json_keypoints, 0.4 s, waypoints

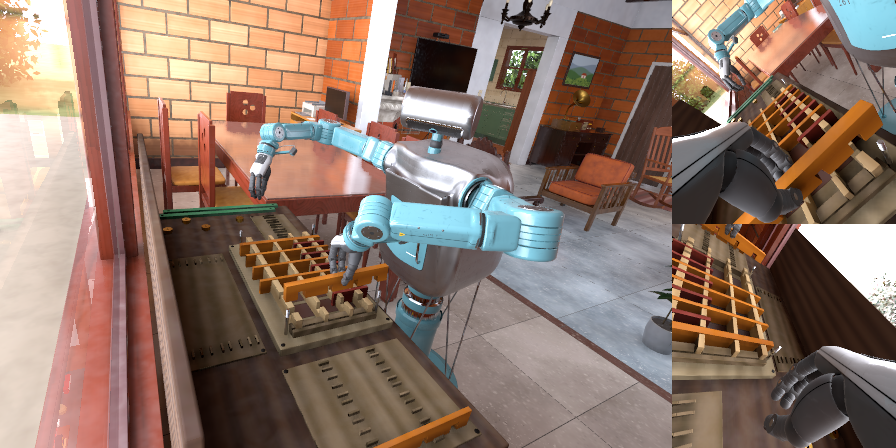R 531 -350 133, 0 0 -100, 71 70 0, 17, tips 15 31 124, 23 63 125, 7 63 125. L 501 203 131, 0 0 -100, 0 100 0, 11, tips 15 -33 124, 24 -60 125, 6 -60 125. Base. Camera 907 827 586, -47 -79 -40, -88 46 13
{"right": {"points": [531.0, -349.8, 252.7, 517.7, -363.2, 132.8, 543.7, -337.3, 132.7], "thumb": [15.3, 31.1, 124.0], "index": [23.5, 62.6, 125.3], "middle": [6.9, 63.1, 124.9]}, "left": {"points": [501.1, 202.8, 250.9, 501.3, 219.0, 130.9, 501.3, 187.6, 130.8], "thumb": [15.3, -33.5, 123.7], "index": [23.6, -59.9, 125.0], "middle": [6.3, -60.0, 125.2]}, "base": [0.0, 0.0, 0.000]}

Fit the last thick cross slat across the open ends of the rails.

{"right": {"points": [531.5, -349.7, 252.4, 518.0, -363.2, 132.5, 544.2, -337.1, 132.3], "thumb": [15.2, 31.2, 124.0], "index": [23.5, 62.5, 125.3], "middle": [6.8, 63.0, 125.0]}, "left": {"points": [499.9, 175.6, 204.4, 500.3, 185.5, 84.3, 500.3, 165.5, 84.4], "thumb": [16.2, -44.9, 120.2], "index": [22.8, -55.3, 123.7], "middle": [6.0, -54.3, 122.9]}, "base": [-0.2, 0.0, 0.000]}
